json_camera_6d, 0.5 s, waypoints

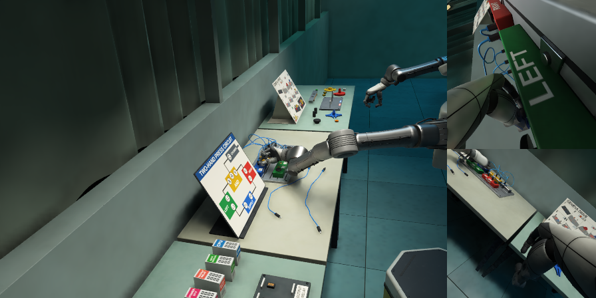R 905 -255 2277, 8 91 40, -98 0 18, 13, tips 16 30 122, 18 71 124, 7 47 80, -11 44 71. L 180 66 1937, -92 34 17, -1 44 -90, 0, tips 18 -40 122, 20 -59 124, 7 -49 67, -11 -47 60. Base. Camera 899, -8 -91 -40
{"right": {"position": [0.905, -0.255, 2.277], "rotation": [-0.165, 0.404, -0.900, -0.983, 0.004, 0.183], "gripper": 0.013, "thumb": [0.016, 0.030, 0.122], "index": [0.018, 0.071, 0.124], "middle": [0.007, 0.047, 0.080], "ring": [-0.011, 0.044, 0.071]}, "left": {"position": [0.180, 0.066, 1.937], "rotation": [0.381, 0.833, 0.401, -0.006, 0.436, -0.900], "gripper": 0.000, "thumb": [0.018, -0.040, 0.122], "index": [0.020, -0.059, 0.124], "middle": [0.007, -0.049, 0.067], "ring": [-0.011, -0.047, 0.060]}, "base": [0.000, 0.000, 0.000]}

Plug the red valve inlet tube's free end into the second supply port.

{"right": {"position": [0.903, -0.255, 2.277], "rotation": [-0.165, 0.403, -0.900, -0.983, 0.005, 0.183], "gripper": 0.012, "thumb": [0.016, 0.030, 0.122], "index": [0.018, 0.072, 0.124], "middle": [0.007, 0.047, 0.080], "ring": [-0.011, 0.044, 0.070]}, "left": {"position": [0.180, 0.066, 1.938], "rotation": [0.392, 0.832, 0.392, -0.002, 0.427, -0.904], "gripper": 0.000, "thumb": [0.018, -0.038, 0.123], "index": [0.019, -0.061, 0.124], "middle": [0.007, -0.049, 0.067], "ring": [-0.011, -0.047, 0.060]}, "base": [0.000, 0.000, -0.001]}
